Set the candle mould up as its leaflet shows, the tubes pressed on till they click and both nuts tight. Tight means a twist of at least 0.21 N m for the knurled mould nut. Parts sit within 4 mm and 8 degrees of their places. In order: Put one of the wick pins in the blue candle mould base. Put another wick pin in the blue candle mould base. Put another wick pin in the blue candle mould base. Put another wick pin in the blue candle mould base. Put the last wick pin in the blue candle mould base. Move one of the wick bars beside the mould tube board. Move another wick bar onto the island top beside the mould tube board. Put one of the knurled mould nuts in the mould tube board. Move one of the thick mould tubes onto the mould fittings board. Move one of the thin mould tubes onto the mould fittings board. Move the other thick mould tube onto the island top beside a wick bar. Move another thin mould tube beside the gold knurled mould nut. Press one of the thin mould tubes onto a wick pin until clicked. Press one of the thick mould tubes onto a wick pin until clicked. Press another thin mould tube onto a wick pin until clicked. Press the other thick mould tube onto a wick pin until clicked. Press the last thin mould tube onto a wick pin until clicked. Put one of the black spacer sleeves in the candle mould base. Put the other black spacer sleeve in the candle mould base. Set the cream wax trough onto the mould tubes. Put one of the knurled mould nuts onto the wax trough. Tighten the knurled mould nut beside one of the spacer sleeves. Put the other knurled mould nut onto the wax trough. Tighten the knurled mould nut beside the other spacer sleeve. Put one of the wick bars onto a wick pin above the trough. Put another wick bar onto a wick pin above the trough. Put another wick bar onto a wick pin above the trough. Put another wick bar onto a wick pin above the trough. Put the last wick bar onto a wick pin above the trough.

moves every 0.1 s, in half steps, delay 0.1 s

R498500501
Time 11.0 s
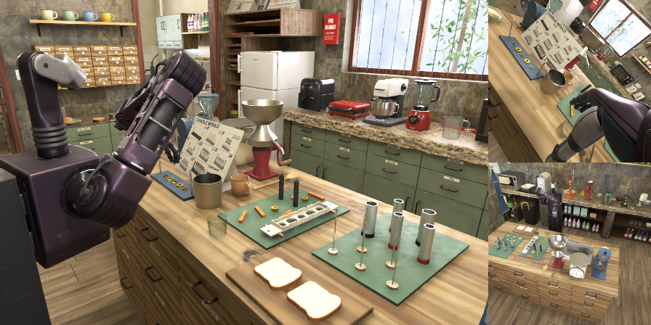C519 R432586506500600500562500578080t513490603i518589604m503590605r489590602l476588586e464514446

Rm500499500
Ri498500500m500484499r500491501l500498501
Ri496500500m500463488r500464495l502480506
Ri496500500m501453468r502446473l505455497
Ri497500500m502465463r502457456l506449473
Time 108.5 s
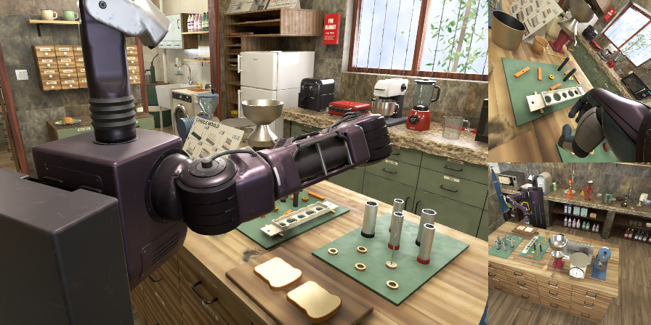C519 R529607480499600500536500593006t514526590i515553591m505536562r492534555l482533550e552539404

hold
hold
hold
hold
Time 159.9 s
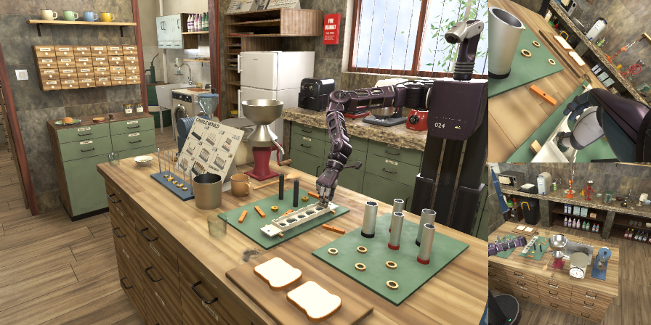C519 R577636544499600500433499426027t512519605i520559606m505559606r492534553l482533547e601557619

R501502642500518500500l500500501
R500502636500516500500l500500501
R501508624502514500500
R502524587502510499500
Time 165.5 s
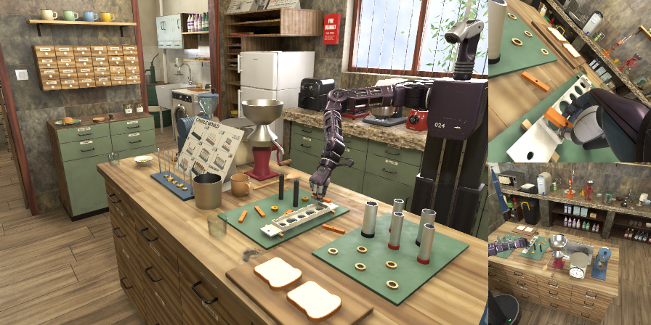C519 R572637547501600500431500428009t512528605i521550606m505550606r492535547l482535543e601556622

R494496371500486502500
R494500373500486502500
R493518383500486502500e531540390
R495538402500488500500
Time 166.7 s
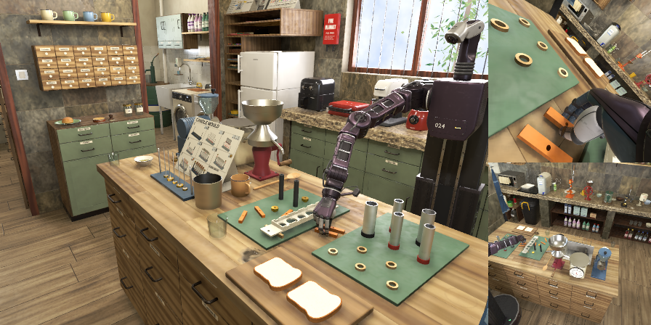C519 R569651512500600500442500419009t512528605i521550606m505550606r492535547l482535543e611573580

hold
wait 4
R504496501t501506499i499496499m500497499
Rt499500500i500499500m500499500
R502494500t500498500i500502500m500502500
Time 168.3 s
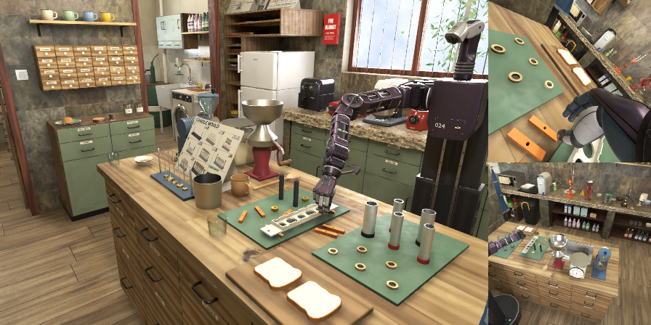C519 R569630517499600500444499417021t513523605i520556606m505556606r492534552l482533547e603555592

R488484635500482498500r500500502l500500501
R489498639500480498500r500500502l500500501
R489500639500480498500l500500501
R487502639500480500500l501500502
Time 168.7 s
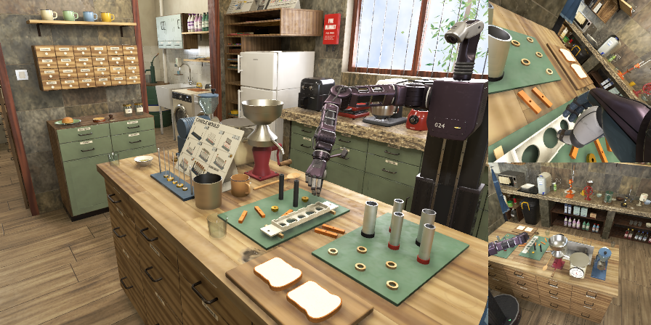C519 R566626542500600500453500412021t513523605i520556606m505556606r492534554l482533548e601551617

R488508635500482500500r500500501
R490536617500484500500
R492562591500488500500
R496572552502492500500
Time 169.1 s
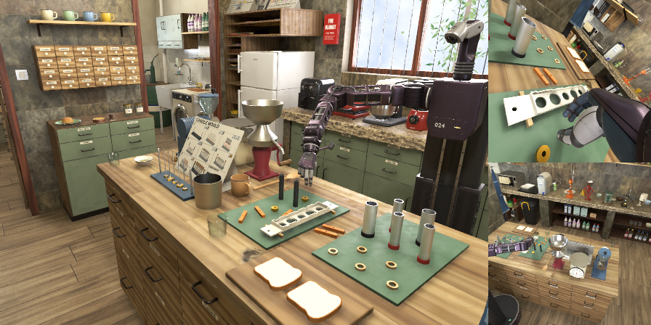C519 R563628568500600499465499407021t513523605i520556606m505556606r492534555l482533550e605554638

R498562524
R501538502
R502518500
Re499498496
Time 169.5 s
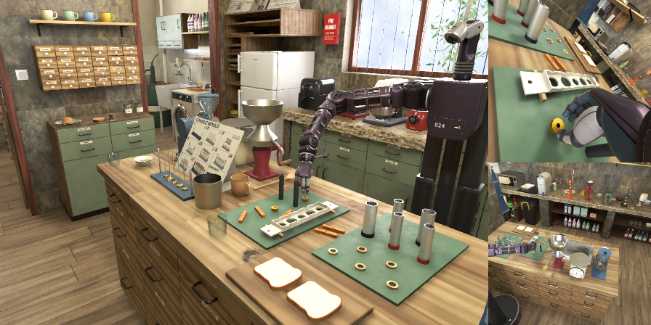C519 R562640575500600500468500405021t513523605i520556606m505556606r492534556l482533550e606560638

hold
hold
hold
hold
R500514492t500492500i500508500m500507500
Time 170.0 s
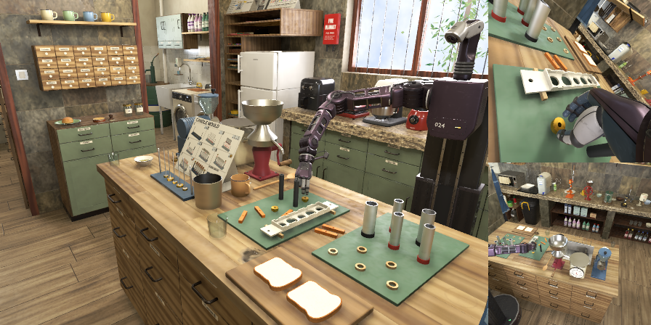C519 R562641575500600500468500405021t513523605i520556606m505556606r492534556l482533550e606560638

R497530487
R499538487
R501534494
R502522499
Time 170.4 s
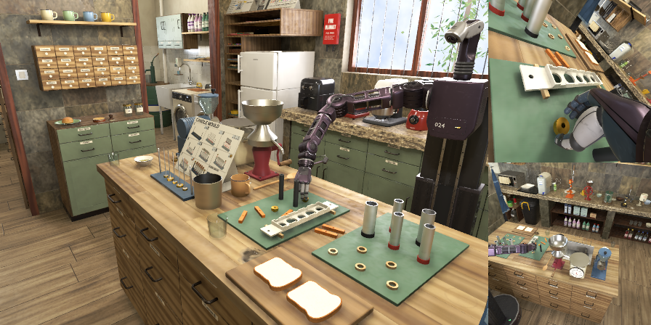C519 R562646573500600500468500405035t513515605i520564606m506563606r492534556l482533550e605563634

hold
hold
hold
Rt500507500i500494500m500494500
hold
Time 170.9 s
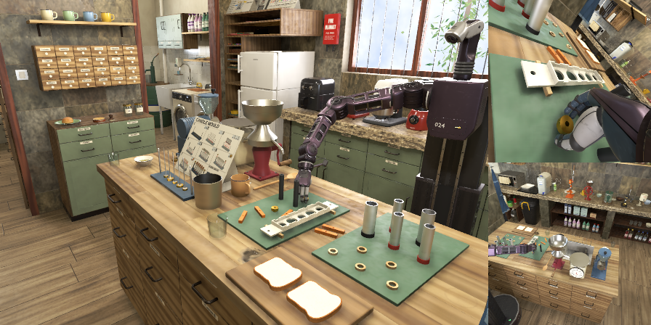C519 R562648573500600500468500405036t513515605i520564606m506563606r492534556l482533550e605566633

Rt500507500i500494500m500494500
Rt500506500i500494500m500494500
Rt500501500i500494500m500494500
Rt500501499i500497499m500498499
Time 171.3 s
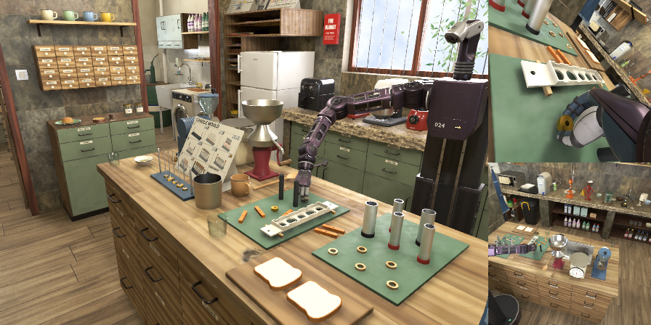C519 R562648573500600500468500405023t513521605i520557606m506557606r492534556l482533550e605566633

Rt500507498i500497499m500497498r500500499
Rt501513497i499497499m500496498r500500498l500500498
Rt501516496i499495499m499495498r500500497
Rt502514496i499494498m499494498
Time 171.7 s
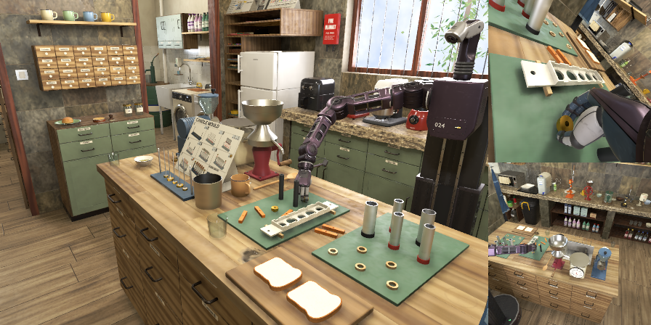C519 R562649573500600500468500405021t512521605i520555606m506555605r492534555l482533549e605566633

Ri499493498r500500498l500500498
Rr500500498
Rt501512497i499492498r500500498l501500498
hold
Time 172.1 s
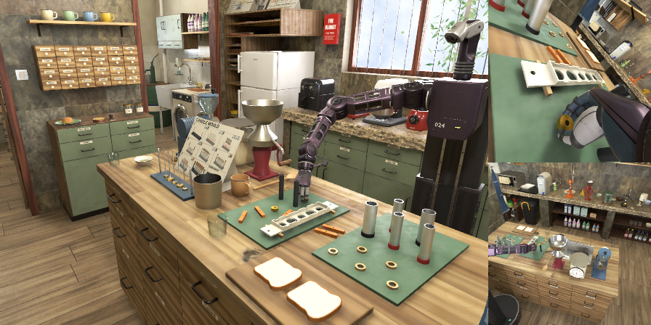C519 R562648573500600500468500405020t513523604i520556606m505555606r492534552l482533547e605566633

R502482499r500500498l500501498
R502452499
R502416499
R505386495r500501498l500500498e500436533
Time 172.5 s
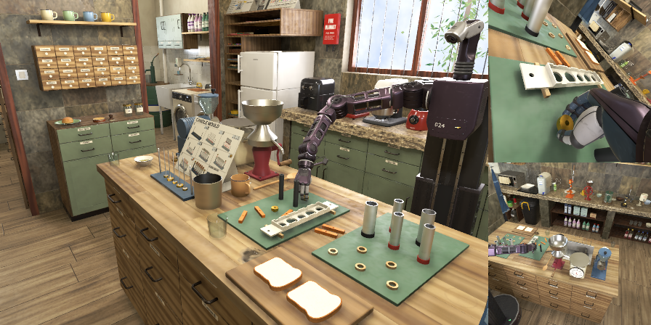C519 R561645573500600500468500405020t513523604i520556606m505555605r492534550l482534545e605563635

R514380477500496500500
R526392445500492498500
R536424410500488498500
R543458383500484500500r499501499l500501500
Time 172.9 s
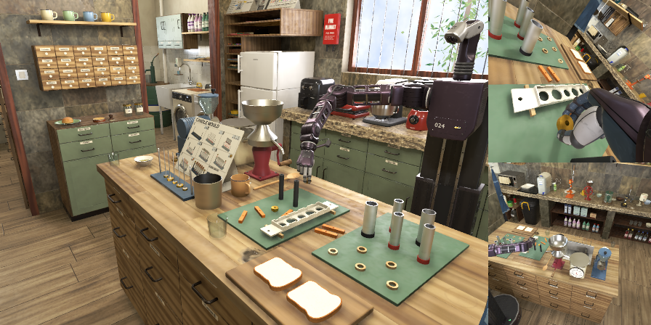C519 R563624569500600500470500405020t513523604i520556606m505555605r492535548l482534543e605552639

R548486372500482500500e477490410
R550496370500482500500
R552498371500482500500
R551498373500482500500
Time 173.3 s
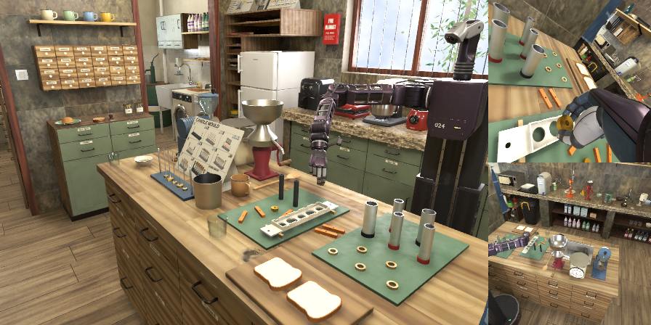C519 R571619545500600500481500402020t513523604i520556606m505555605r491535547l482535543e601550623

R554498371500482500500e502510389
R551498373500482500500e511512387
R549510376498482501500e519524387
R547534384498484501500e529544388
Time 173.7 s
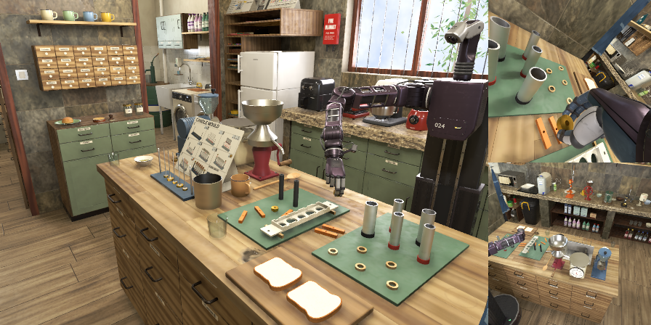C519 R581619520501600501493501400020t513523604i520556606m505555605r491535547l482535543e601552602

R539566409498488501500e536564404
R524600444500492502500e541580425
R511612478e538586452
R503602497e537578466
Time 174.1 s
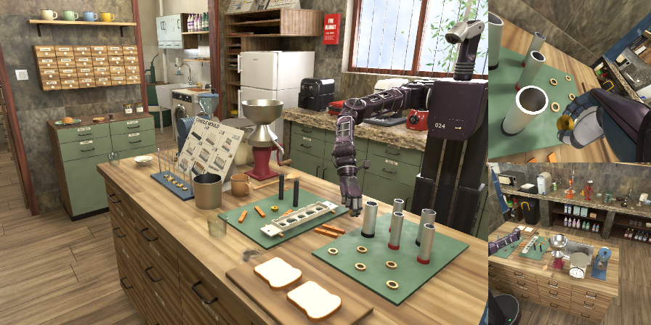C519 R588630501501600500502500400020t513523604i520556606m505555605r491535547l482535543e608563582

R501578502
R501552502
R502530500
R502512500
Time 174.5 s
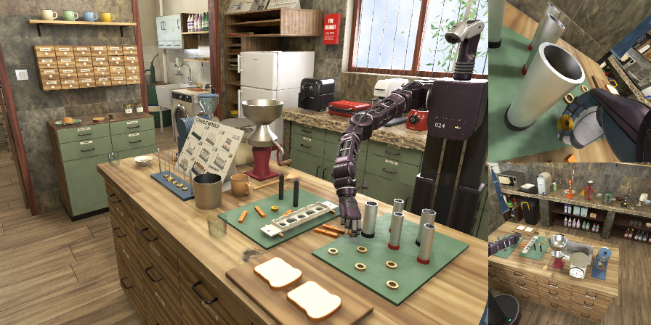C519 R588647501500600500502500400020t513523604i520556606m505555605r491535547l482535543e614575577

hold
hold
hold
hold
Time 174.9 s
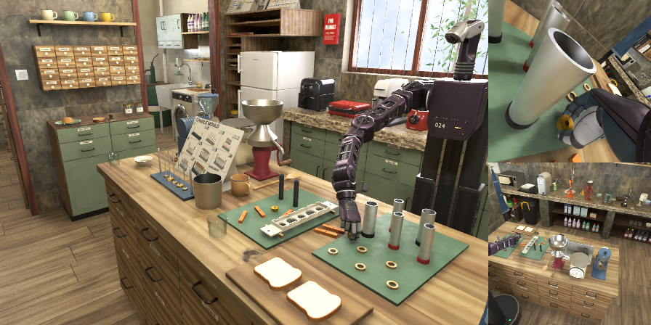C519 R588648501500600500502500400020t513523604i520556606m505555605r491535547l482535543e615576576

R502498500500500500500t500506499i499496499m500497499
R502496500t500499500i500499500m500499500
R504494501t500498500i500502500m500502500
R504490501t500497500i500505500m500505500
R502470500t500493500i500509500m500509500r500500501l500500501
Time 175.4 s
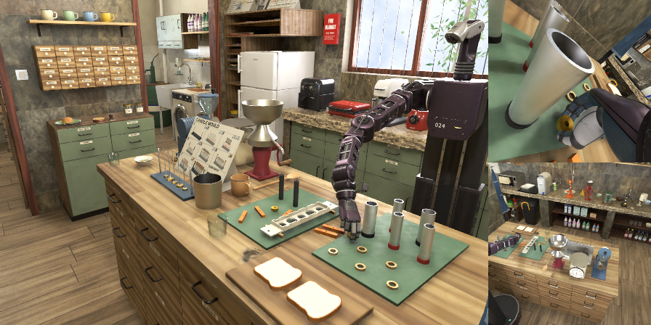C519 R588648501500600500502500400023t513520605i520556606m505555606r491535547l482535543e615576576

R502446500t500494500i500507500r500498503l500499503
R504416501t500497500i500503500m500504500r500499505
R506396501r500499503l501498504e464420528
R512384503l500500503e468410529
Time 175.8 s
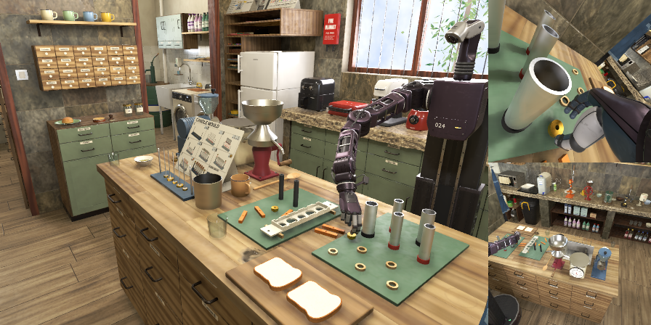C519 R588639501500600500502500400037t512515605i520564606m505564606r491534550l481534545e611569580

R521386507r500500502e474410531
R550412516l500500501
R576446527l500500501
R578474527r500500502
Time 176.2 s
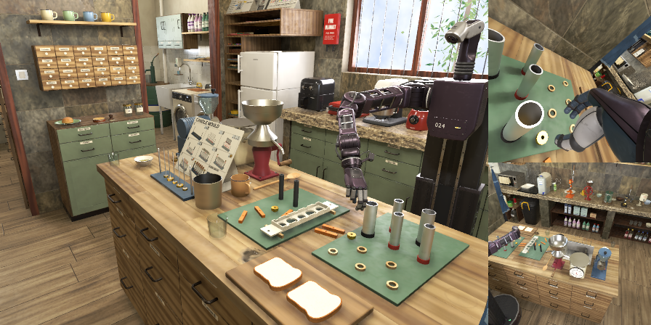C519 R592619502500600500502500400036t512515605i520564606m505564606r491534553l481534548e605552586

R561486521l501500501
R537494509r500500502
R519498505
Rl500499501
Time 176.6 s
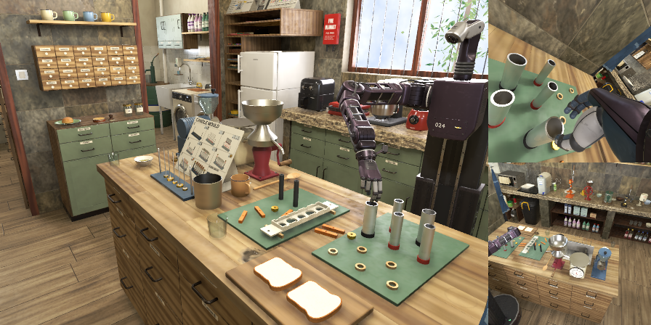C519 R603615506500600500502500400036t512515605i520564606m505564606r491534555l482534549e604544590

hold
hold
hold
hold
R504522501t500493500i500507500m501507500
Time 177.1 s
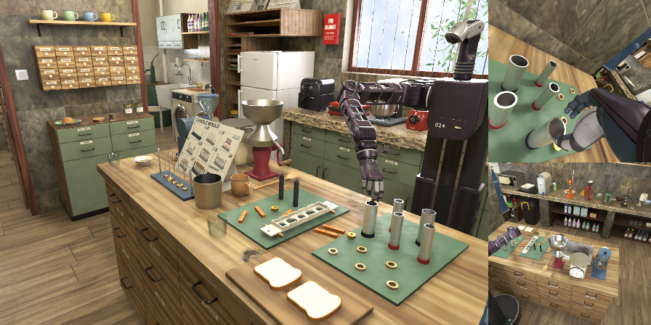C519 R604615507500600500502500400036t512515605i520564606m505564606r491534555l482533550e604544590

R504544501
R504556501
R504550501e503524488
R504530501
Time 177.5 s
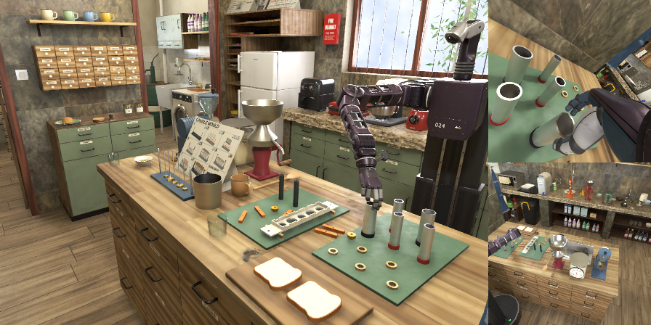C519 R604623507500600500502500400049t512509605i520570606m506570606r491534555l482533550e604548589

hold
R502500500
hold
hold
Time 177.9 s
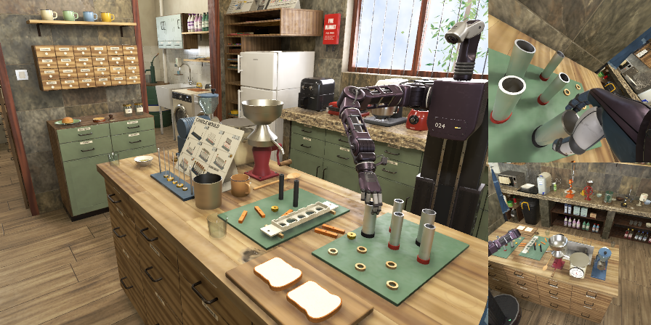C519 R604626507500600500502500400050t512508605i520571606m506571606r491534555l482533550e604549588

Rt500506500i500496500m500495500
hold
Rt500506500i500496500m500494500
Rt500505500i500494500m500494500
Rm500494500
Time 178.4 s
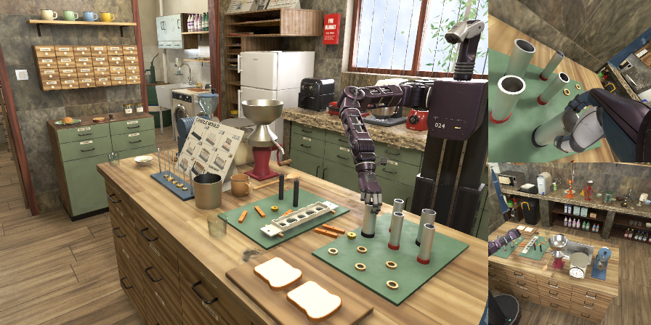C519 R604626507500600500502500400040t512514605i520567606m506566606r491534555l482533550e604549588

Rt500499500i500494500m500494500
Rt500501499i500498499m500498499
Rt501515497i499493498m499493497r500500499l501500499
Rt503530491i498488497m499489495r500500497l501500498
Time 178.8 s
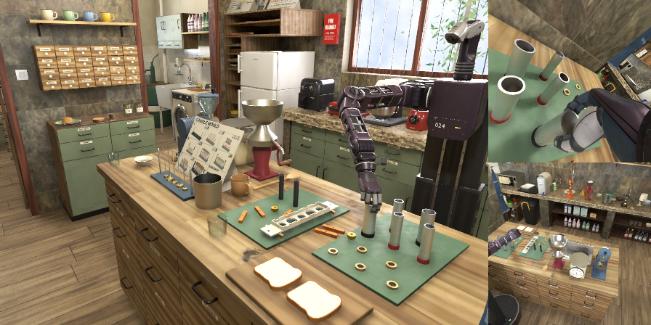C519 R604626507500600500502500400036t512513605i520561606m506561606r491534555l482533550e604549588

Rt504537487i498483496m499484494
Rl501500498
Ri498482495m500483494r500500498l501500498
Rt503534487r500500498
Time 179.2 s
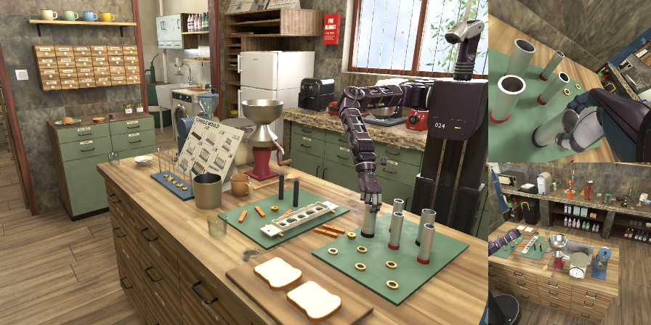C519 R604626507500600500502500400032t513517604i520561605m505561605r492534552l483533547e604549588

Rr500500498l500500498
hold
R504494501r500500498l500500498
R504468501
R502440507500502500500
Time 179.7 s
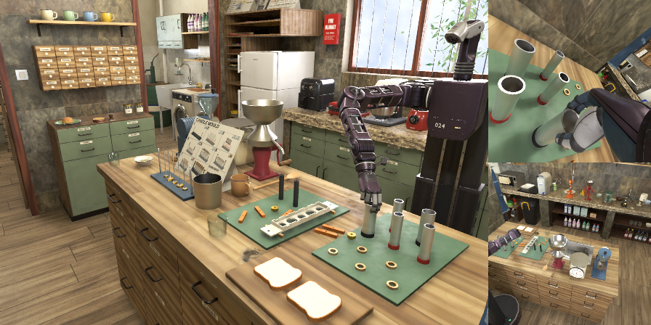C519 R604626507500600500502500400032t513517604i520561605m505561605r492533550l482533545e604549588

R503416532500508500500m500482493r500501498l500501499
R505414565500514500500e485446579
R503430597500522500500e484460607
R502454620500526500500e489476631
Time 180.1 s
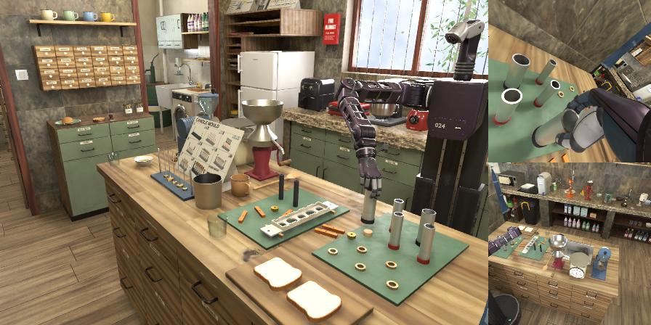C519 R604612512500600500498500400032t513517604i521561605m505561605r492534548l482534544e603541596

R501470632500528500500e498490637
R503474632500530498500e508504644
R505474633502530499500e520526649
R505474633502530499500
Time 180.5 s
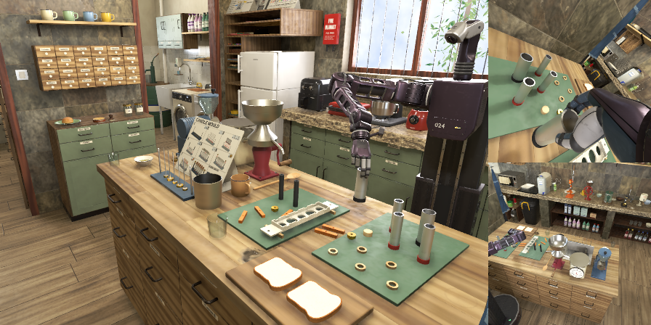C519 R604605536500600499479499402032t512517604i521561605m506561605r492534548l482534544e602538622

R503474632502530500500
R501474632502530500500
R502476628502528500500
R502478618502526499500
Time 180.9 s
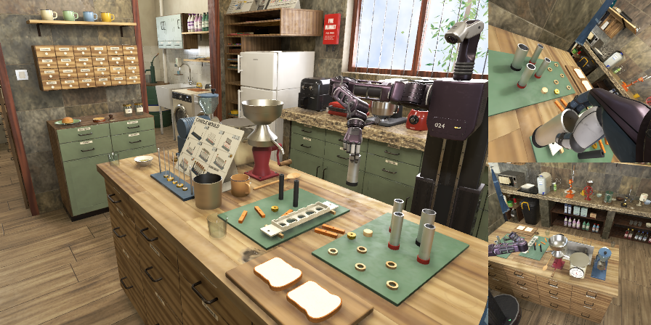C519 R604600562500600499460499408032t512517604i521561605m506561605r492534548l482534544e610545650

R504480596502522499500
R501486570502516499500
R501492539502508500500
R501498515
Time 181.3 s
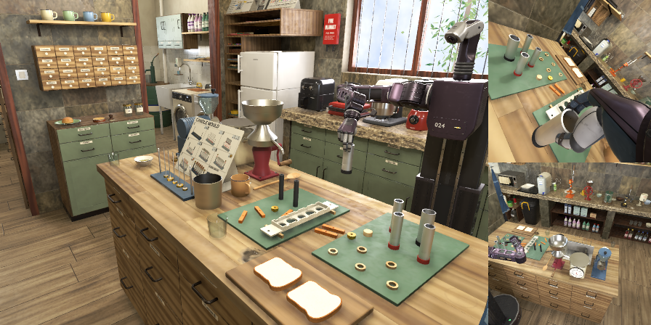C519 R604596581500600499447499415032t512517604i521561605m506561605r492534548l482534544e624554668

hold
hold
hold
hold
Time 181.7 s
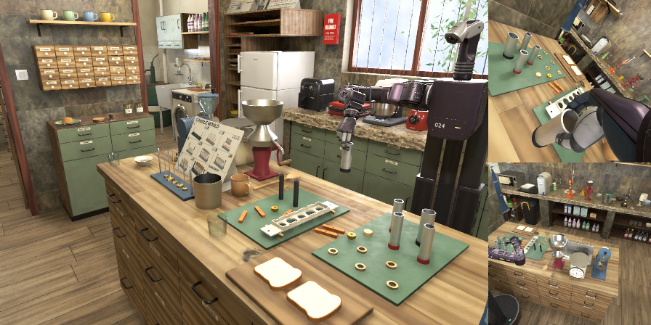C519 R604596583500600500446500416032t512517604i521561605m506561605r492534548l482534544e626555670

R501500496
R499500496
hold
hold
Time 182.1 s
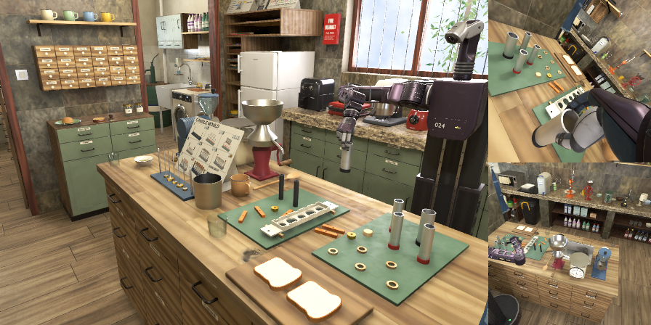C519 R604596583500600500446500416032t512517604i521561605m506561605r492534548l482534544e626555669

hold
B500499501
B498493510
B495482526
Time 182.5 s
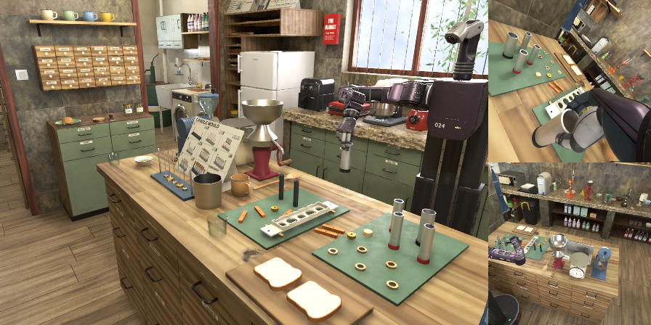C519 R604596583500600500446500416032t512517604i521561605m506561605r492534548l482534544e626555669

B492469543
B490459556
B489453564
B489452566
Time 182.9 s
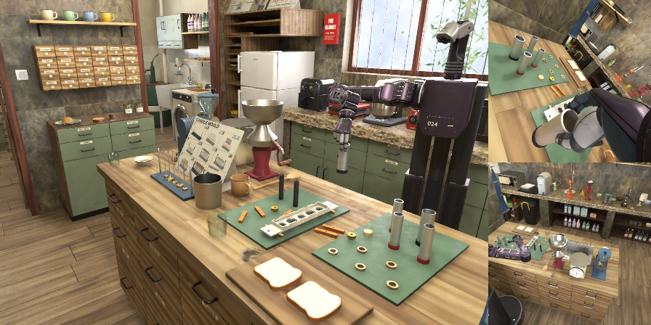C519 R599596580500600500458500409032t512517604i521561605m506561605r492534548l482534544e612555669

B490455561
B492463551
B494475536
B497488517
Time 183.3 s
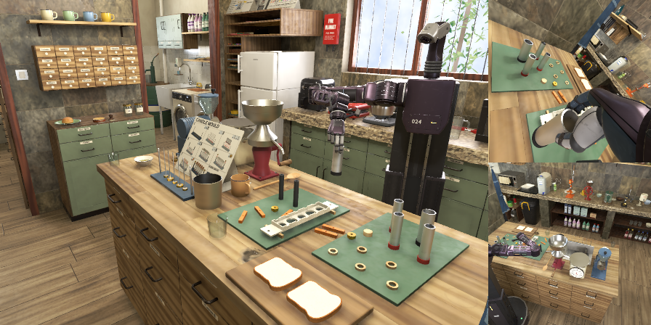C519 R592596575500600500474500404032t512517604i521561605m506561605r492534548l482534544e589555664

hold
hold
hold
hold
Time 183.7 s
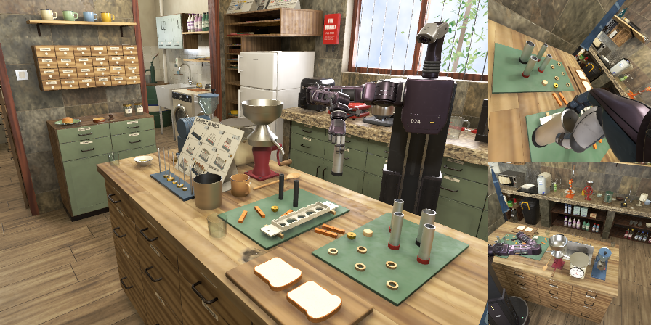C519 R593596573500600500475500403032t512517604i521561605m506561605r492534548l482534544e586555662

hold
hold
hold
hold
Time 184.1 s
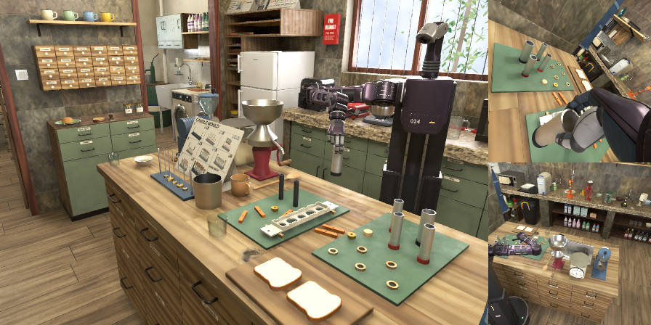C519 R592596574500600500475500403032t512517604i521561605m506561605r492534548l482534544e586555662

hold
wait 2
R503506499i497481494m499483494r500501499l500501499e502508501
R503520499e502522501
R503538499e501538503
